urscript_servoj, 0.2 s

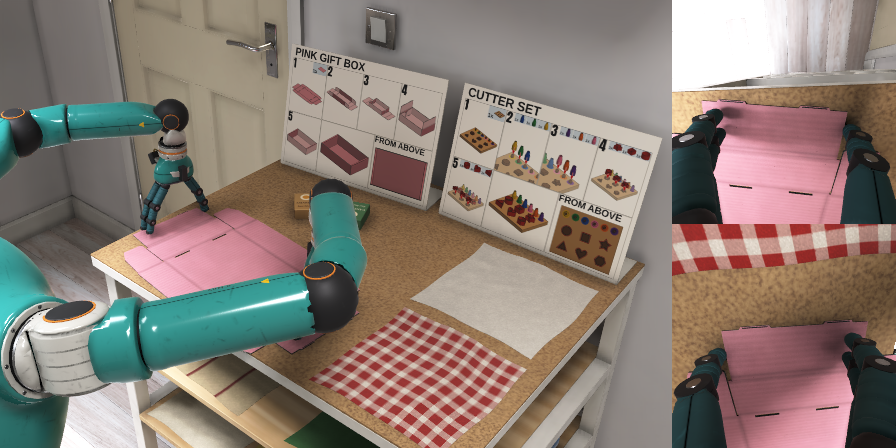R joints 113 70 -79 89 100 -88 -130, 561 -251 20, -8 0 -100, -99 11 8, 126, tips 0 -74 146, 12 74 146, -12 74 147. L joints 111 59 -74 73 -85 93 33, 613 226 20, -7 1 -100, 99 -11 -7, 126, tips 0 76 146, 12 -74 147, -12 -74 146. Torso joints 341. Base. Camera -267 -972 897, 65 54 -53, 64 -77 0
servoj([1.9653, 1.2255, -1.3802, 1.5543, 1.7483, -1.5423, -2.2682]) # right
rq_move(0) # right
set_thumb([0.000, -0.074, 0.146]) # right
set_index([0.012, 0.074, 0.146]) # right
set_middle([-0.012, 0.074, 0.147]) # right
servoj([1.9443, 1.0287, -1.2846, 1.2776, -1.4851, 1.6261, 0.5813]) # left
rq_move(0) # left
set_thumb([0.000, 0.076, 0.146]) # left
set_index([0.012, -0.074, 0.147]) # left
set_middle([-0.012, -0.074, 0.146]) # left
set_torso([0.341])
set_base([0.000, 0.000, 0.0000])

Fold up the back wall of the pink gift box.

servoj([1.9587, 1.2499, -1.3738, 1.6075, 1.7529, -1.5410, -2.2501]) # right
set_thumb([0.000, -0.073, 0.147]) # right
set_index([0.012, 0.074, 0.147]) # right
set_middle([-0.012, 0.074, 0.146]) # right
servoj([1.9258, 1.0893, -1.2752, 1.3957, -1.4760, 1.6179, 0.6547]) # left
set_thumb([0.000, 0.072, 0.147]) # left
set_middle([-0.012, -0.074, 0.147]) # left
